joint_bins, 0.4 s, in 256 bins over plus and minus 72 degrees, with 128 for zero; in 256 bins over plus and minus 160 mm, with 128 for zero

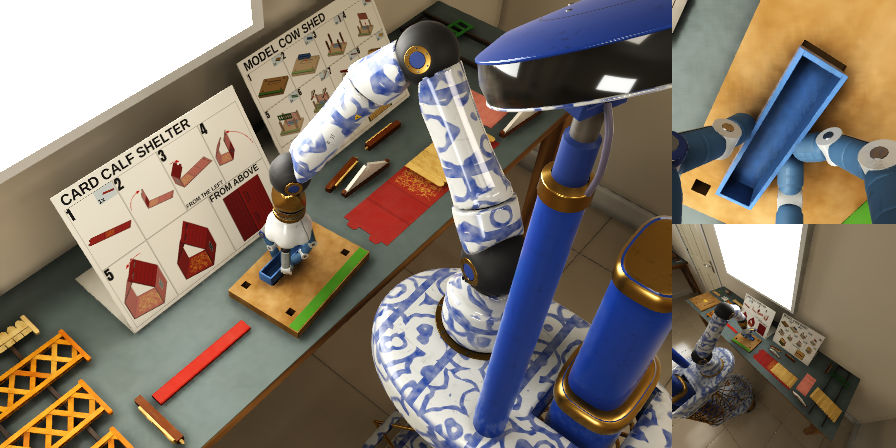R joints 21 35 41 124 134 -33 47, 445 92 39, 8 1 -100, -99 -11 -8, 22, tips 0 -30 147, 8 10 141, -9 10 142. Torso joints 513. Base. Camera -253 730 1207, 44 -49 -75, -74 -67 0

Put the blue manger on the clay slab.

129 126 129 129 128 128 128 13 128 128 128 128 128 128 128 128 128 128 128 128 128
